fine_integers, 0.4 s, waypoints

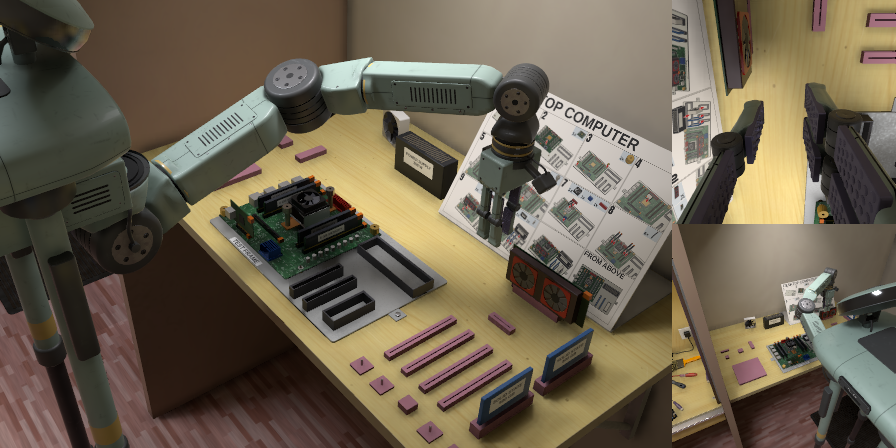R 754 -311 994, -1 0 -100, -100 1 1, 29. Base. Camera -71 -976 1761, 48 65 -60, 80 -59 0
75394,-31128,99351,22069,-22259,-139,2902,0,0,0

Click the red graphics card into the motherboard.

79569,-37102,97591,22120,-22306,-13,2900,-68,21,0
